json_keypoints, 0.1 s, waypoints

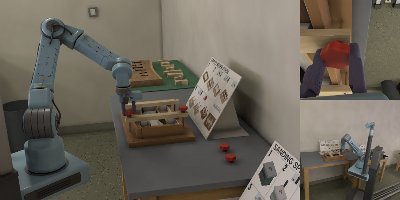R 439 -26 115, 0 0 -100, -92 38 0, 32. Base. Camera -559 -1313 693, 63 71 -31, 74 -67 -5
{"arm": {"points": [438.3, -25.7, 235.3, 462.8, -35.9, 115.4, 414.3, -15.8, 115.2]}, "base": [0.0, 0.0, 0.000]}

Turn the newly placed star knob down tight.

{"arm": {"points": [445.3, -19.0, 233.3, 450.0, -27.9, 113.3, 438.8, -10.7, 113.3]}, "base": [-0.1, -0.2, 0.000]}
